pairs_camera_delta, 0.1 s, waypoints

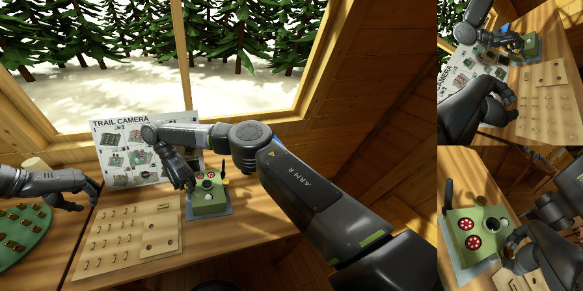R -116 148 558, -1 76 65, 70 47 -54, 19, tips 14 28 125, 24 61 126, 6 63 125, -10 43 56, -22 42 51. L -364 160 411, -2 76 65, -73 43 -53, 13, tips 15 -33 125, 24 -61 126, 7 -61 126, -10 -41 66, -22 -39 59. Base. Camera 564, 1 -76 -65

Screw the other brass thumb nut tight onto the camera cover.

R: position x=+0 y=+0 z=+0 rotation rx=-0.1 ry=+5.4 rz=+4.5 grip=-14 thumb thumb_x=+3 thumb_y=+15 thumb_z=-4 index index_x=-1 index_y=-9 index_z=-3 middle middle_x=+0 middle_y=-6 middle_z=-2 ring ring_x=+0 ring_y=-1 ring_z=+1 little little_x=+1 little_y=-1 little_z=+1 | L: position x=+0 y=+0 z=+0 rotation rx=+0.0 ry=+0.6 rz=+0.3 grip=-1 thumb thumb_x=+0 thumb_y=+0 thumb_z=+0 middle middle_x=+0 middle_y=+0 middle_z=+0 ring ring_x=+0 ring_y=+0 ring_z=-1 little little_x=+0 little_y=+0 little_z=+0 | base forward=+0 left=+0 turn_left=+0.0
